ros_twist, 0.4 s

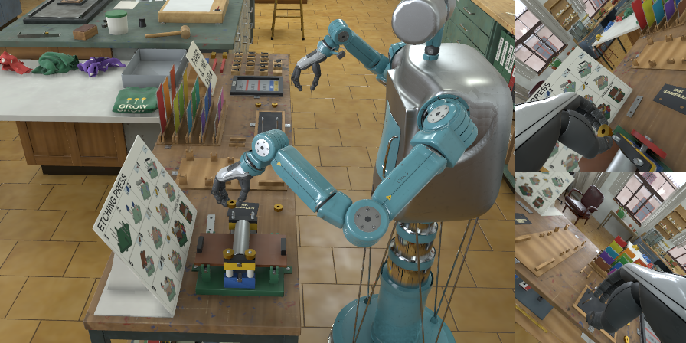R 345 -420 210, 0 0 -100, 100 0 0, 27, tips 14 26 124, 21 68 125, 4 68 125. L 562 220 157, 0 0 -100, -96 28 0, 18, tips 16 -32 123, 23 -64 125, 7 -65 124. Base. Camera 461 1332 949, 3 -85 -53, -100 -3 0

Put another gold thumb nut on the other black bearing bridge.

right_twist: {linear: {x: 0.000, y: 0.000, z: 0.000}, angular: {x: 0.00, y: 0.00, z: 0.00}}
right_gripper: {position: 0.027}
right_thumb: {thumb_x: 0.000, thumb_y: 0.000, thumb_z: 0.000}
right_index: {index_x: 0.000, index_y: 0.000, index_z: 0.000}
right_middle: {middle_x: 0.000, middle_y: 0.000, middle_z: 0.000}
left_twist: {linear: {x: 0.000, y: -0.001, z: -0.004}, angular: {x: 0.00, y: 0.00, z: 0.00}}
left_gripper: {position: 0.003}
left_thumb: {thumb_x: -0.002, thumb_y: 0.003, thumb_z: 0.002}
left_index: {index_x: 0.000, index_y: 0.000, index_z: 0.000}
left_middle: {middle_x: 0.000, middle_y: 0.000, middle_z: 0.000}
cmd_vel: {linear: {x: 0.000, y: 0.000}, angular: {z: 0.000}}
